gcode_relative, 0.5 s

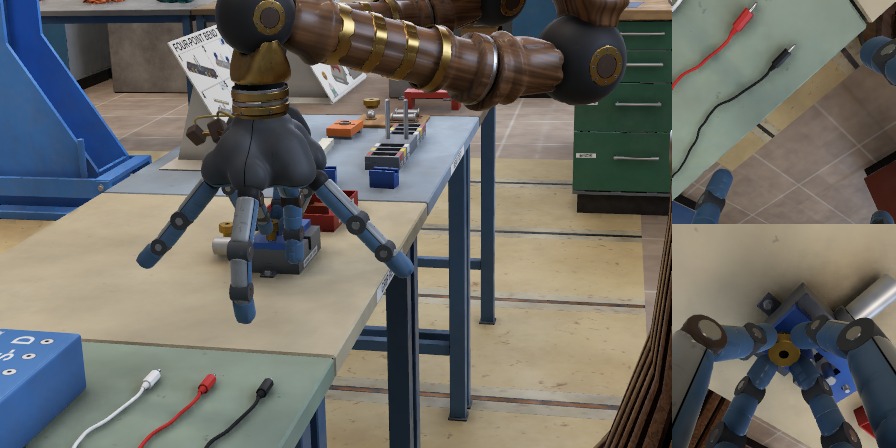R 568 67 881, 0 0 -100, -5 -100 0, 23, tips 0 -22 179, 22 0 179, 0 21 179, -21 -1 179. L 441 500 949, 0 0 -100, -2 -100 0, 162, tips 0 91 179, 144 0 160, 0 -91 179, -146 0 158. Base. Camera 107 1605 1352, 22 -93 -29, -98 -22 -4

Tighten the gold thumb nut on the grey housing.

T1 G91 G1 X-0.4 Y0.1 Z1.0 A-0.1 B0.0 C42.2 S32.2
T1 M100 (thumb) 0.0 -4.4 0.1
T1 M100 (index) 6.3 0.3 0.2
T1 M100 (middle) -0.3 6.1 0.2
T1 M100 (ring) -5.3 -0.3 -0.1
T2 G91 G1 X0.0 Y0.0 Z0.0 A0.0 B0.0 C0.0 S162.0
